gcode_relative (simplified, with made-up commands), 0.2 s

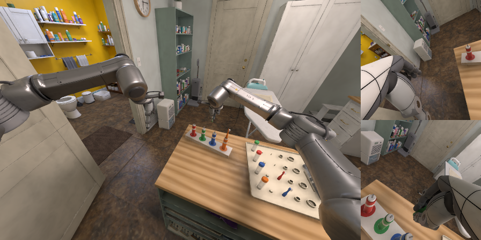R 774 -268 225, 4 -3 -100, 89 -45 4, 3, tips 17 40 134, 25 57 135, 7 60 135, -11 46 60. L 639 93 337, 0 0 -100, -100 0 0, 104, tips 9 10 133, 25 -112 135, 6 -113 135, -11 -113 131. Base. Camera 145 -8 663, 82 -7 -57, -8 -100 0

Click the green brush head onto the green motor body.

T1 G91 G1 X10.7 Y26.8 Z-20.0 A0.0 B0.0 C0.0 S0.0
T2 G91 G1 X0.1 Y0.7 Z-0.1
